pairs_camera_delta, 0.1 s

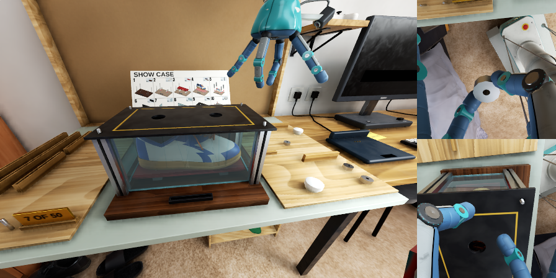R 123 -126 301, 0 87 49, -67 36 -65, 34, tips 0 -24 123, 96 0 109, 0 24 123, -93 0 112. L -277 -48 80, 0 87 49, 67 -36 65, 16, tips 0 15 122, 83 0 119, 0 -15 123, -75 0 122. Base. Head -32 29. Camera 297, 0 -88 -48

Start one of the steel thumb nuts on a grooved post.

R: position x=+0 y=+0 z=+0 rotation rx=+0.0 ry=+0.0 rz=+0.0 index index_x=-1 index_y=+0 index_z=+0 middle middle_x=+0 middle_y=+0 middle_z=+1 ring ring_x=-3 ring_y=+0 ring_z=-3 | L: position x=+9 y=+0 z=+18 rotation rx=+0.0 ry=-7.0 rz=-3.9 grip=-15 thumb thumb_x=+0 thumb_y=-25 thumb_z=-17 index index_x=+2 index_y=+0 index_z=-1 middle middle_x=+0 middle_y=+35 middle_z=-30 ring ring_x=+0 ring_y=+0 ring_z=+0 | base forward=+0 left=+0 turn_left=+0.0 | head pan=+0.1 tilt=+0.0
